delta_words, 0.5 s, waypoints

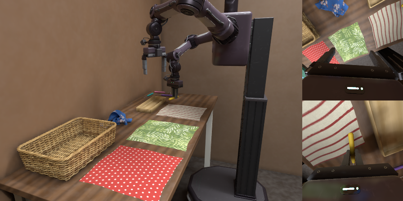R 158 424 1503, 0 100 0, -69 0 72, 14. L 15 177 1132, 0 100 0, 81 0 59, 110. Base. Camera 489, -1 29 96, 100 3 0

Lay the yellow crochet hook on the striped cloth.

R left 13 down 11 near 101 ccw 18 close 4 L right 0 tipaway 0
